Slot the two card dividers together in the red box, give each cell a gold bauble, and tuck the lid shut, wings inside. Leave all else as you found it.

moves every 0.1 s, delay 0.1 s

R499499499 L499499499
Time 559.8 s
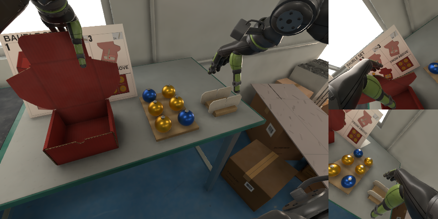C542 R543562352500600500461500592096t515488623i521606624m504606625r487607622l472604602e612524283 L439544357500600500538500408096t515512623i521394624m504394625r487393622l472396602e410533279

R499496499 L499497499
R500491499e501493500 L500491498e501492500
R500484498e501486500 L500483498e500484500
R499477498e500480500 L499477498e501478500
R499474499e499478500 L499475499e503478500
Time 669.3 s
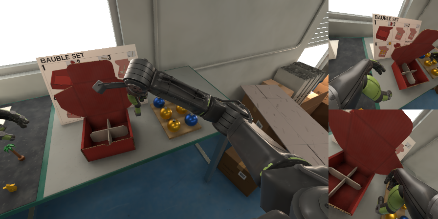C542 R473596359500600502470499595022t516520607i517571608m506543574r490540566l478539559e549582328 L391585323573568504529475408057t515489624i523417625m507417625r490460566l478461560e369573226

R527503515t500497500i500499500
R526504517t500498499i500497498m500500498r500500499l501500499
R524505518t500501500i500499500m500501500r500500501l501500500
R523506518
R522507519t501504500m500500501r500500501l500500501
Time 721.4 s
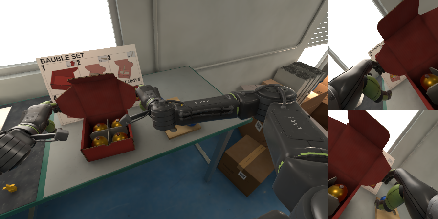C542 R475598367477582553471442576055t515511624i523582625m506582625r490540566l479539560e570567328 L405598344489582557521558421055t515488624i522419625m507418625r490460566l478461560e377591233

R484500483499499503500i502500500e485503504 L524500497501501497500i503499500
R482500485499500504500e482505504 L524500499501501496500
R481500486498500504500 L523500501501500495500
R481500489498500504500 L522499502500500496500
R483499491498500503500 L519499503500500497500i500500501
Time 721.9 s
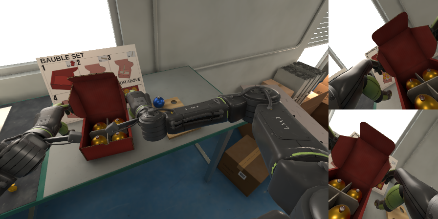C542 R466598359471581550475443578055t515511624i525582625m506582625r490540566l479539560e562570330 L417598343495581559525558422055t515488624i525418625m507418625r490460566l478461560e381595236

R490499494499499502500 L513499502501501498500
R497499498i500501500 L504499500
R508498503501500498500 L492499498499500502500
R519498508501500496500 L481499496498501504500
R527499515497497496500e533486496 L470499496495503501500i500499499
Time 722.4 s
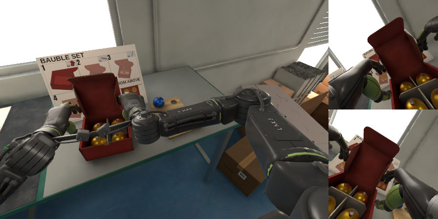C542 R463598357469581549476443579055t515511624i524581625m506582625r490540566l479539560e559571330 L421598344497581558526557422055t515488624i525418626m507418625r490460566l478461560e383597238

R530498520492495497500i500501501 L464498498491505497500
R528496522488494498500 L465495502489506494500i499499499
R521493521486493500500i499499500 L472493505489507492500i499500500
R509489518485493503500 L483489509490507489500
R499486515485493504500 L492486512490507488500
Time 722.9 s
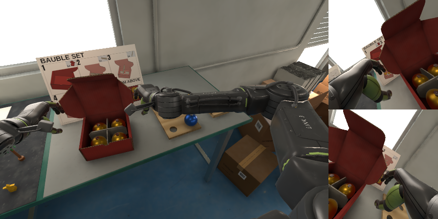C542 R476598367469589533467457584056t515511624i524582626m506582625r490540566l479539560e576563326 L405597344507589545521542412055t515488624i524418625m507418625r490460566l478461560e375585233

R495485514485493504500 L496486514490506488500
R494486513484494504500 L498486514490506488500e504483524
R494487513484494504500 L498486514490506488500e506484525
R494486513485494504500 L498486514490506488500
R494486513485494504500 L498487514490507487500
